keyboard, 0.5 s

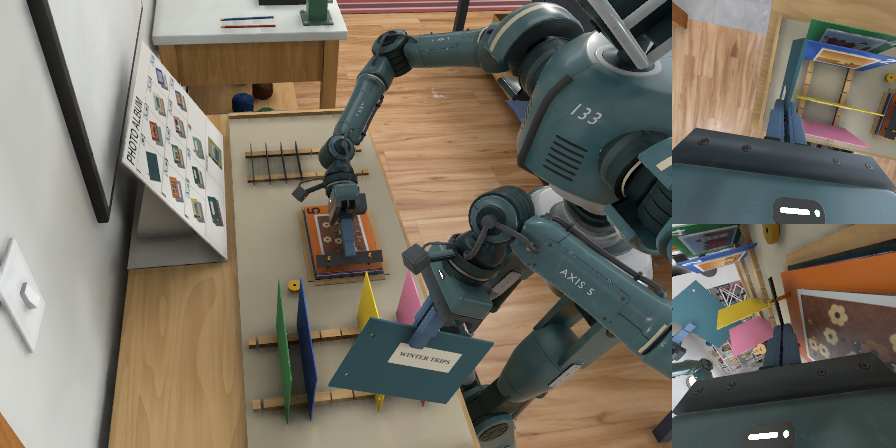R 70 831 780, 14 47 -87, -8 88 46, 1. L 144 648 458, -35 92 -18, -16 14 98, 3. Base. Camera 884, 4 70 72, 100 -5 0

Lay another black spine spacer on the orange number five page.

R> f4 i1 z15 L> x3
